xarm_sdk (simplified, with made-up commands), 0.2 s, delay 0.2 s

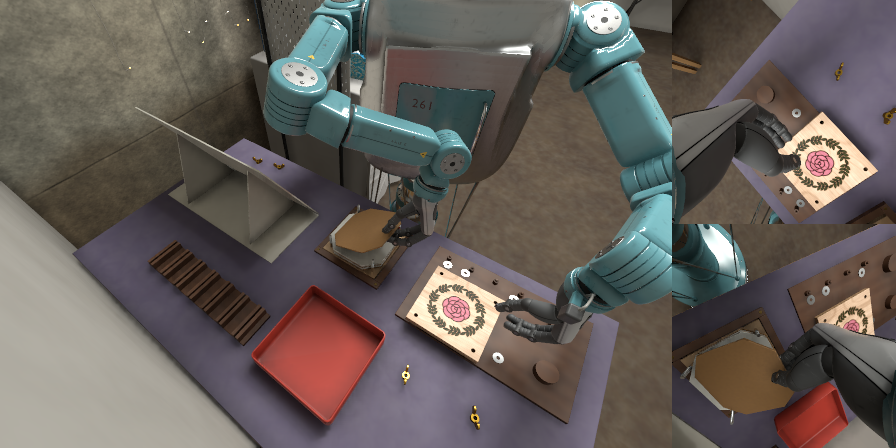R 371 -65 85, 11 -75 -65, 21 66 -72, 0, tips 15 40 124, 21 54 126, 4 55 126. L 524 168 96, -28 -67 -68, -26 -63 73, 24, tips 15 -27 125, 21 -66 125, 4 -66 125. Base. Camera 830 -54 656, -61 -18 -77, -25 97 -3
right.set_servo_cartesian([371.0, -64.9, 85.3, -132.1, 13.7, 176.6])
right.set_gripper_position(1)
right.move_thumb(14.7, 39.7, 124.4)
right.move_index(20.7, 54.3, 125.6)
right.move_middle(4.5, 55.5, 126.3)
left.set_servo_cartesian([523.9, 168.4, 96.0, 133.1, 0.0, -22.7])
left.set_gripper_position(213)
left.move_thumb(15.4, -27.1, 124.7)
left.move_index(21.1, -66.3, 125.4)
left.move_middle(3.8, -66.0, 125.0)
base.move(0.0, 0.0, 0.0)

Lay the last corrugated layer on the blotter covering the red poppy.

right.set_servo_cartesian([371.4, -62.3, 54.5, -132.4, 13.8, 176.6])
right.set_gripper_position(0)
right.move_thumb(15.6, 46.8, 121.4)
right.move_index(20.3, 48.6, 123.5)
right.move_middle(4.5, 50.8, 123.5)
left.set_servo_cartesian([523.9, 168.3, 96.0, 133.2, -0.2, -22.7])
left.move_thumb(15.5, -27.5, 124.7)
left.move_index(21.1, -65.9, 125.4)
left.move_middle(3.9, -65.5, 125.0)
base.move(-0.1, 0.0, 0.0)
